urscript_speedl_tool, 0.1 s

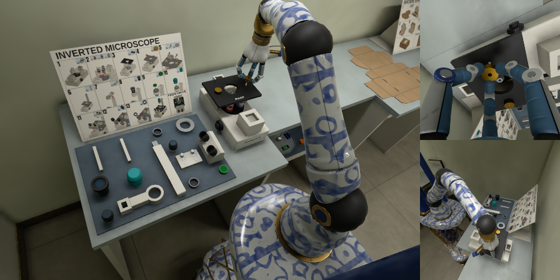R 227 582 775, -1 100 0, -43 0 -90, 20, tips 0 -18 146, 16 9 146, -16 9 145. Base. Camera 754, 11 78 62, 99 -14 0

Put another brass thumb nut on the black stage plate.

speedl(in_tool([0.000, 0.000, 0.000, 0.00, 0.00, 0.00]), a=5)
rq_move(246)
set_thumb([0.000, 0.000, 0.000])
set_index([0.000, 0.000, 0.000])
set_middle([0.000, 0.000, 0.000])
set_base([0.000, 0.000, 0.00])
